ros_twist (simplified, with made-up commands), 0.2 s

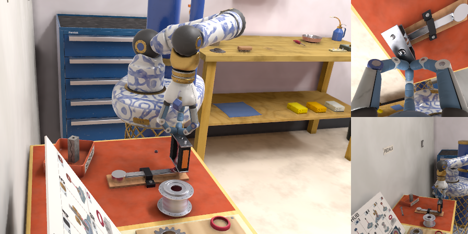R 484 213 117, 0 0 -100, -42 -91 0, 4, tips 0 -10 132, 8 6 133, -9 5 132. Base. Camera 1397 366 555, -91 -16 -39, -21 97 9

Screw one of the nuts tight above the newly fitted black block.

twist: {linear: {x: 0.000, y: 0.000, z: 0.000}, angular: {x: 0.00, y: -0.01, z: -2.00}}
gripper: {position: 0.000}
thumb: {thumb_x: 0.000, thumb_y: -0.008, thumb_z: 0.005}
index: {index_x: 0.011, index_y: 0.005, index_z: 0.007}
middle: {middle_x: -0.012, middle_y: 0.005, middle_z: 0.006}
cmd_vel: {linear: {x: 0.000, y: 0.000}, angular: {z: 0.00}}
